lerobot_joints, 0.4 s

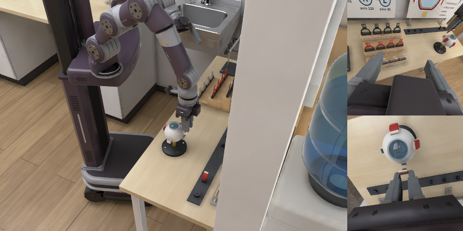R joints 29 35 8 106 -1 30 -6, 405 -387 147, 1 -2 -100, 39 92 -1, 17. L joints 3 -3 40 131 -61 -51 19, 382 52 244, 53 -66 -54, -73 -68 11, 94. Torso joints 696. Base. Camera 455 -1317 1062, -8 73 -68, 99 10 -1
{"right_j1.pos": 29.4, "right_j2.pos": 34.6, "right_j3.pos": 7.7, "right_j4.pos": 106.3, "right_j5.pos": -1.1, "right_j6.pos": 30.4, "right_j7.pos": -5.7, "right_grip.pos": 18, "left_j1.pos": 2.8, "left_j2.pos": -2.9, "left_j3.pos": 40.4, "left_j4.pos": 131.1, "left_j5.pos": -60.6, "left_j6.pos": -51.3, "left_j7.pos": 18.9, "left_grip.pos": 100, "t1.pos": 696.2, "forward.pos": 0.0, "left.pos": 0.0, "turn_left.pos": 0.0}

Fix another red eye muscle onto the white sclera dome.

{"right_j1.pos": 30.1, "right_j2.pos": 36.1, "right_j3.pos": 8.7, "right_j4.pos": 106.0, "right_j5.pos": -0.1, "right_j6.pos": 28.8, "right_j7.pos": -9.0, "right_grip.pos": 11, "left_j1.pos": 2.7, "left_j2.pos": -3.0, "left_j3.pos": 40.5, "left_j4.pos": 131.2, "left_j5.pos": -60.5, "left_j6.pos": -51.3, "left_j7.pos": 18.9, "left_grip.pos": 100, "t1.pos": 696.3, "forward.pos": 0.0, "left.pos": 0.0, "turn_left.pos": 0.0}
